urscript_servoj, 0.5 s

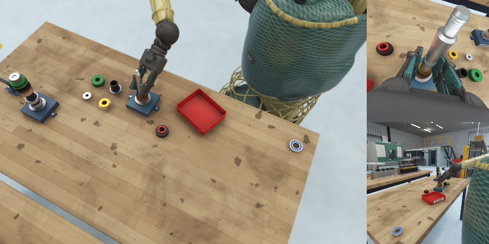R joints 119 41 67 128 56 52 77, 703 1 110, 67 37 -65, 48 -88 0, 33. Torso joints 397. Camera 805 639 966, -20 -44 -87, -92 40 1
servoj([2.0842, 0.7147, 1.1716, 2.2380, 0.9715, 0.8995, 1.3389])
rq_move(180)
set_torso([0.397])

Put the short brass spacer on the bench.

servoj([2.2355, 0.7183, 1.2411, 2.1678, 1.2616, 0.9181, 1.1677])
rq_move(254)
